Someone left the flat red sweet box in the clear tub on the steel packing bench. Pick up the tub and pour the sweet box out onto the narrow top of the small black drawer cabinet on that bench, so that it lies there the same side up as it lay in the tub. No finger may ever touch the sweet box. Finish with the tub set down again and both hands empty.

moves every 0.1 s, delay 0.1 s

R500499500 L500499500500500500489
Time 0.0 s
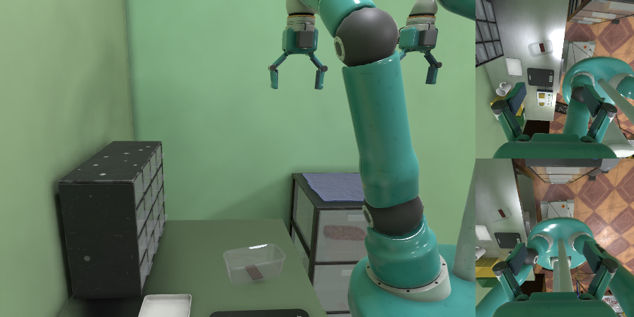C515 R609503470500600500599500511096e662480438 L532506453500600500599500511096e547483392

L499502501500502500500
L497508502500504500479
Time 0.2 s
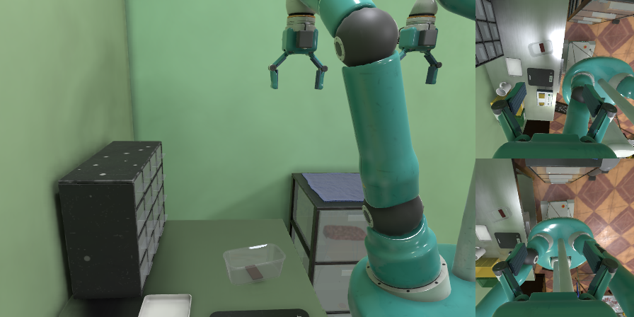C515 R609503470500600500599500511096e662480438 L532506453500600500599500511096e547483392

L492519504500509499500
L488531506499514499479
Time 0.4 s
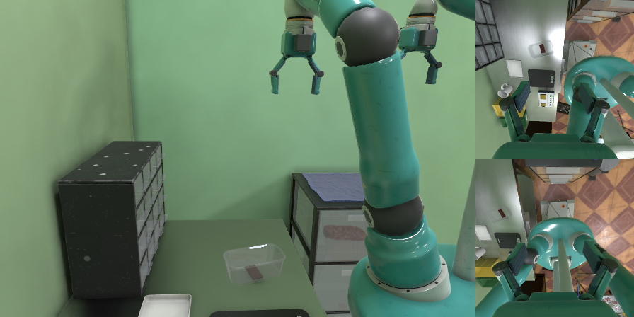C515 R609503470500600500599500511096e662480438 L531509454500600500600500507079e547483392

L486538508499517499500
L486539508500518499484
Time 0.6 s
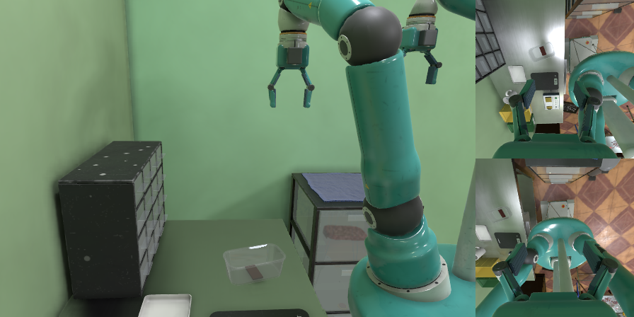C515 R609503470500600500599500511096e662480438 L528517455501600499600499495065e548482392

L486539508500519498500
L486539507499519499484
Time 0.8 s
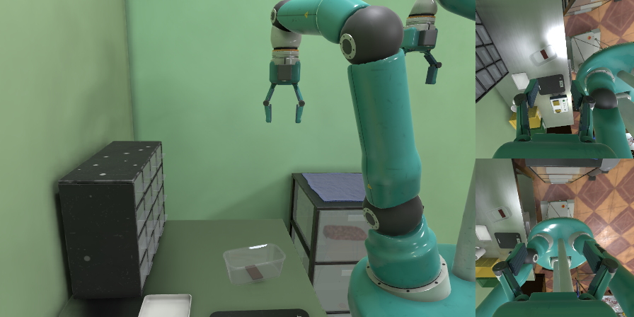C515 R609503470500600500599500511096e662480438 L525526457502600498598497481054e549482392

L487540507499518499500
L487540507500518499500
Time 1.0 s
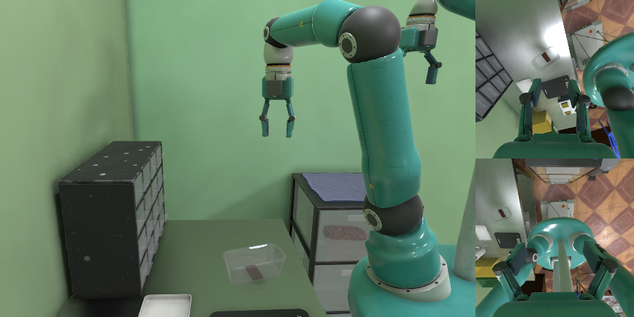C515 R609503470500600500599500511096e662480438 L522535459503600497594496467043e549482395

L488540506500518499500
L489540505500519499500
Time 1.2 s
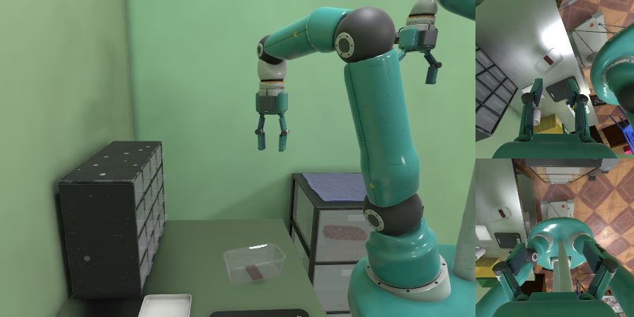C515 R609503470500600500599500511096e662480438 L519544461504600496589494455043e549481398

L489540505500519499500
L490541505499518499500
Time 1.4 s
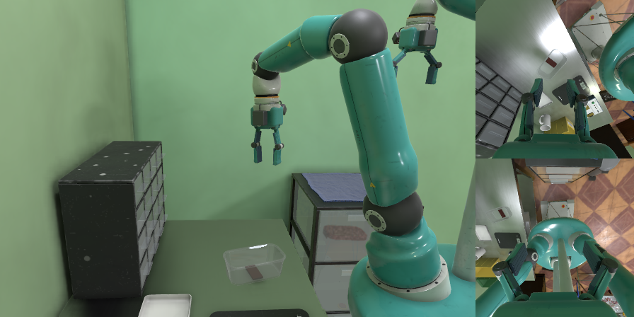C515 R609503470500600500599500511096e662480438 L517554462505600495581493442043e547482401

L491541504499518499500
L492541503500518499500
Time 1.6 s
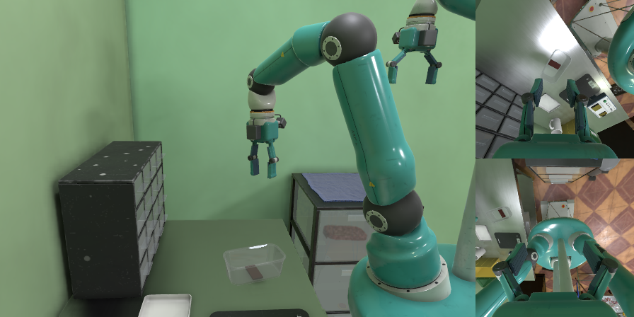C515 R609503470500600500599500511096e662480438 L515563463505600493573491432043e545482405

L492541502500518499500
L494542501500518499500
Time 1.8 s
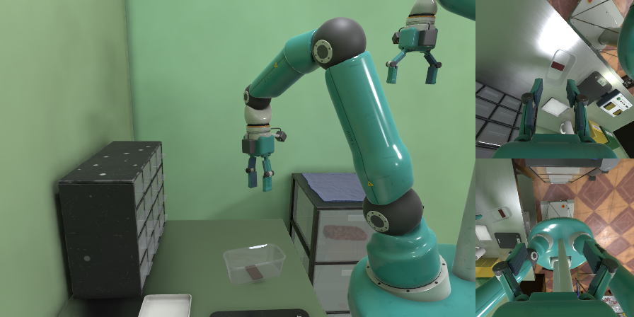C515 R609503470500600500599500511096e662480438 L513572464506600492562490422043e542484410

L496542500500518499500
L497542499499518500500
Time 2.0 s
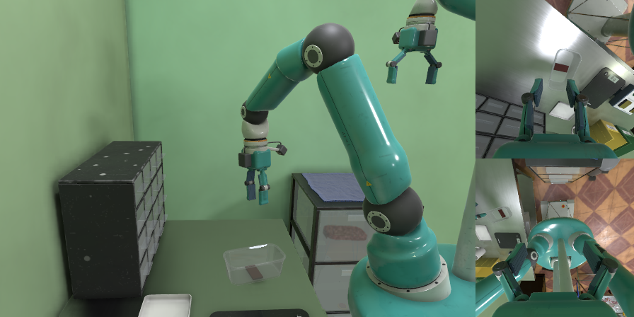C515 R609503470500600500599500511096e662480438 L511582464506599491551489415043e538486414

L498534498500515500500
L500522498500510500500
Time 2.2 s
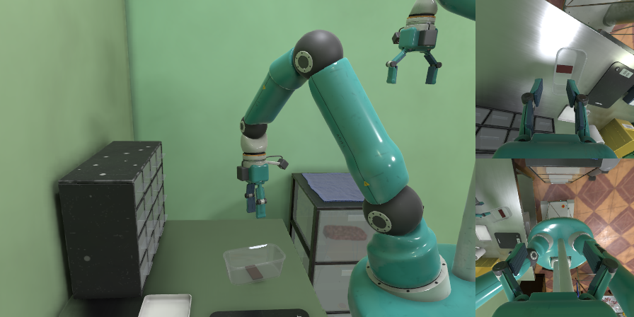C515 R609503470500600500599500511096e662480438 L511592464505599489539488409043e535488419

L500510498500505500500
L500503499500502500500
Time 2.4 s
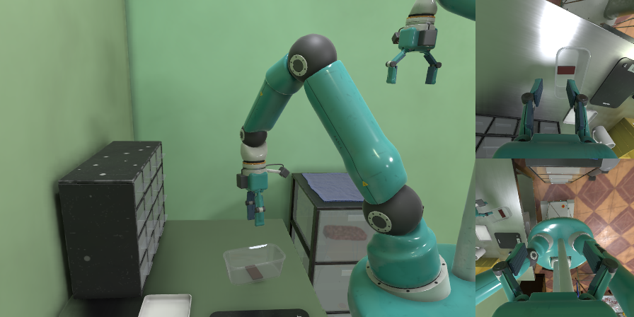C515 R609503470500600500599500511096e662480438 L511596463504599489533488406043e533490421

hold
hold
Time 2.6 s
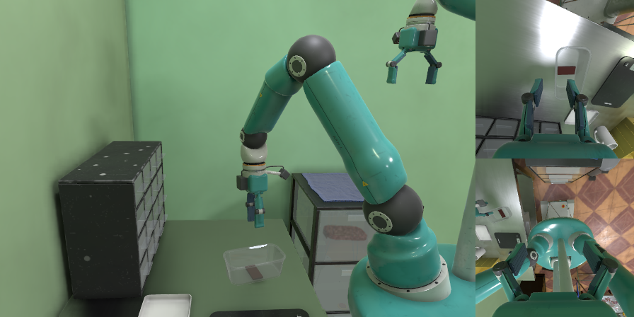C515 R609503470500600500599500511096e662480438 L511596463504599489532488406043e532490421

hold
hold
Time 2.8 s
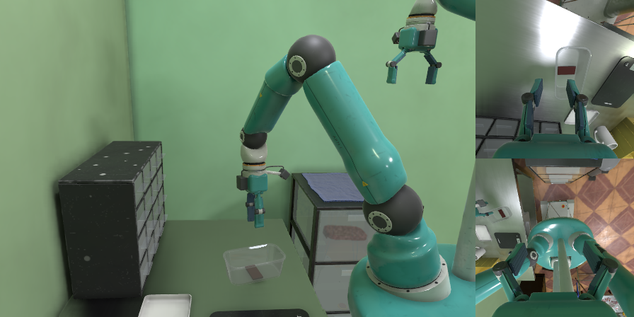C515 R609503470500600500599500511096e662480438 L511596463504599489532488406043e533490421

hold
L500497499
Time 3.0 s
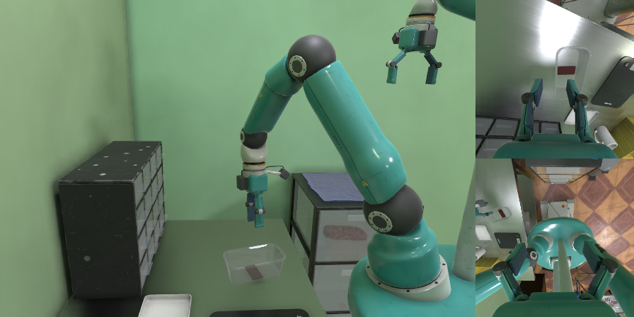C515 R609503470500600500599500511096e662480438 L511596463504599489532488406043e533490421

hold
hold
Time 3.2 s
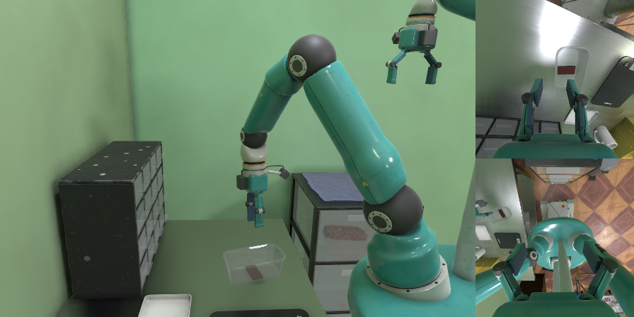C515 R609503470500600500599500511096e662480438 L511596463504599489532488406043e533490421

hold
L501511498
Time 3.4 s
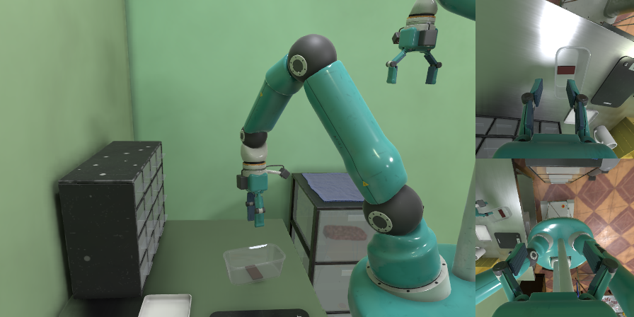C515 R609503470500600500599500511096e662480438 L511596463504599489532488406043e533490421

L502525496
L502534495
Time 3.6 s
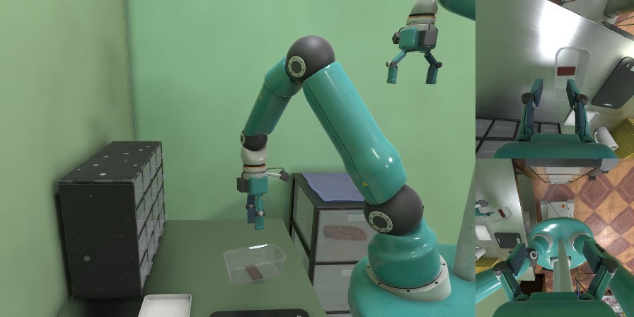C515 R609503470500600500599500511096e662480438 L511599462504599489533488406043e532490422

L502538494
L502536494
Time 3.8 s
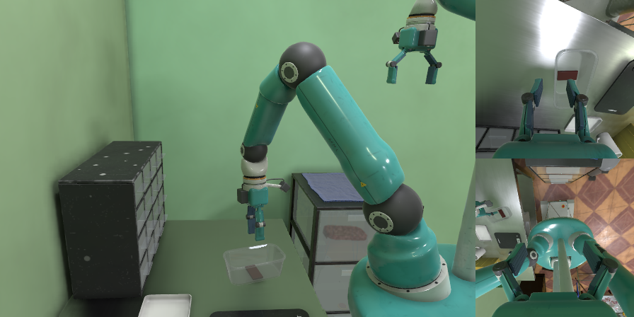C515 R609503470500600500599500511096e662480438 L511607461505599489532488406043e529493425

L502529496
L502520498
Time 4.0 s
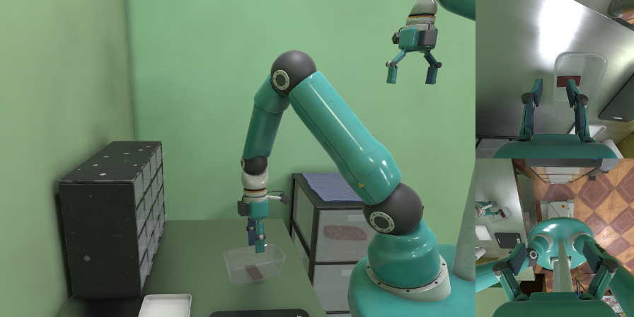C515 R609503470500600500599500511096e662480438 L512615460505599489532488406043e525497428

L501511499
L500504499
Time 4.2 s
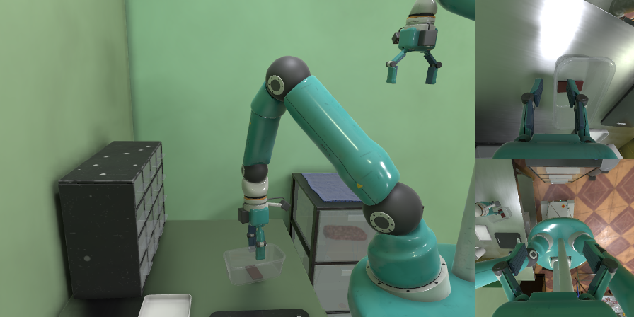C515 R609503470500600500599500511096e662480438 L512619460505599489532488406043e523500431

hold
hold
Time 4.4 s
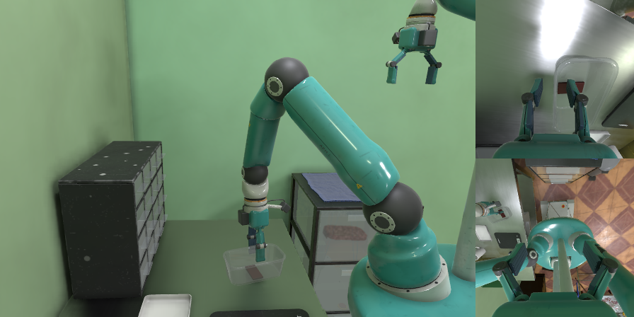C515 R609503470500600500599500511096e662480438 L512620460504599489532488406043e523500431

L500499500500501500460
L500499500500501500460
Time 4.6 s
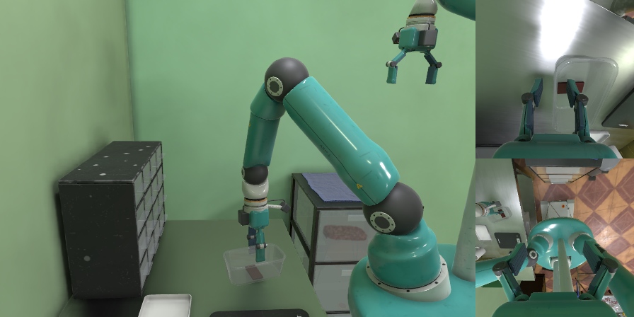C515 R609503470500600500599500511096e662480438 L512620460504599489532488406043e523500431

L500499500500500500460
L500499499500500500463
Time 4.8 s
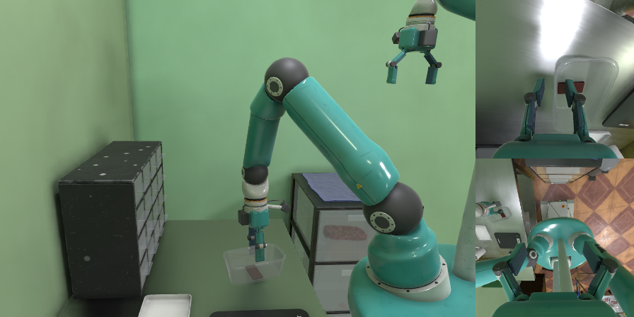C515 R609503470500600500599500511096e662480438 L512620460504599489532488406032e523500431

hold
hold
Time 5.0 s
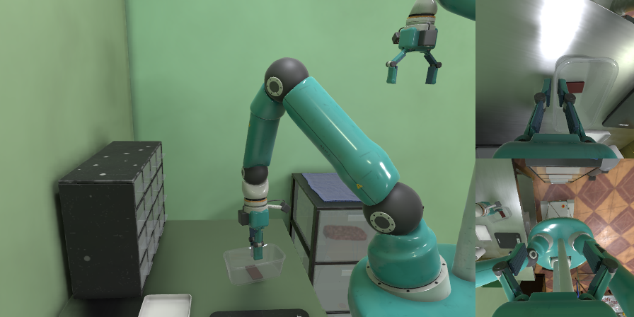C515 R609503470500600500599500511096e662480438 L512620460504599489532488406006e523500431

L500498500
hold
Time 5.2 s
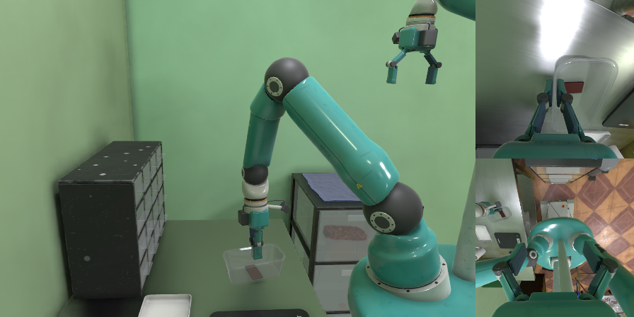C515 R609503470500600500599500511096e662480438 L512620460504599489532488406005e523500431

hold
hold
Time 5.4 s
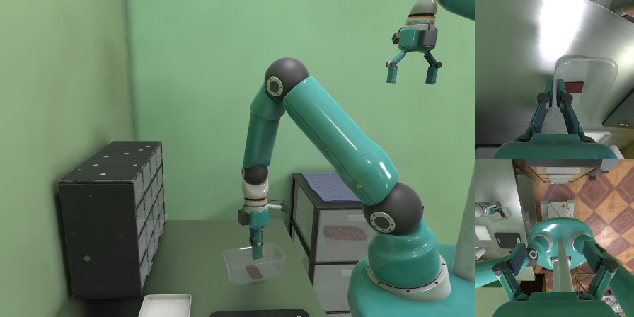C515 R609503470500600500599500511096e662480438 L512620460504599489531488406005e523500431

L500495500500499500500
L499489500500498499500
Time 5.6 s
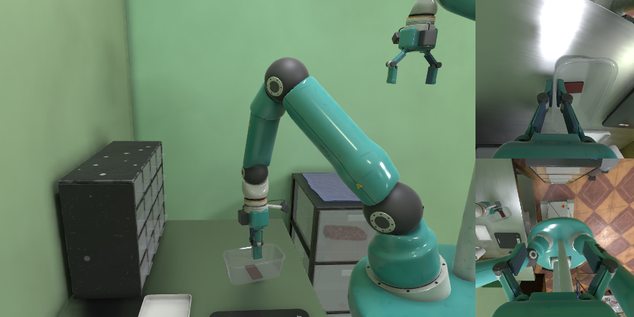C515 R609503470500600500599500511096e662480438 L512620460504599489532488406004e523500431

L494478502501494497500
L489468503503490494500
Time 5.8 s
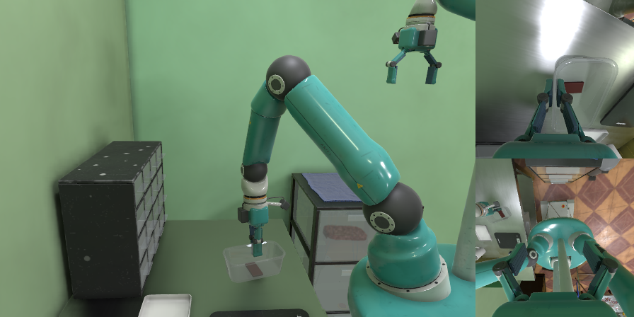C515 R609503470500600500599500511096e662480438 L512617460506599489534488407004e523499430

L487464504504487491500
L485463504505485490500
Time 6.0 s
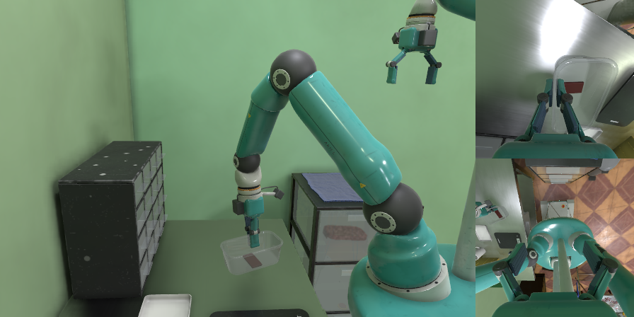C515 R609503470500600500599500511096e662480438 L509610461512599493541489410004e525497427

L483463503506485490500
L481464501506485491500
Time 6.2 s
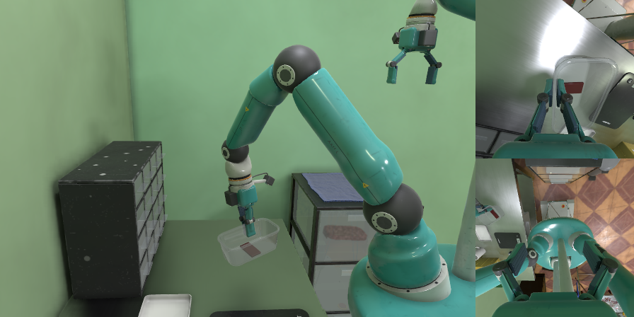C515 R609503470500600500599500511096e662480438 L506602462520598499551489415004e526495423

L480465500506484492500
L479465499507484492500
